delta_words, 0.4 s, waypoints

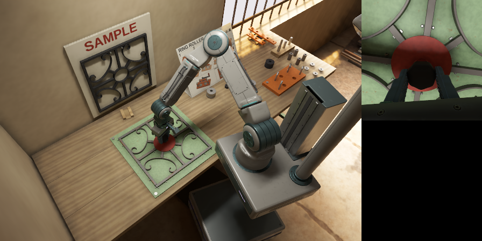R -79 1074 725, 1 100 0, -61 1 -79, 42. Base. Camera 1134, 0 79 61, 100 0 0

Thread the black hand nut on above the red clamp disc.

R down 1 near 1 cw 44 close 10 B500500500
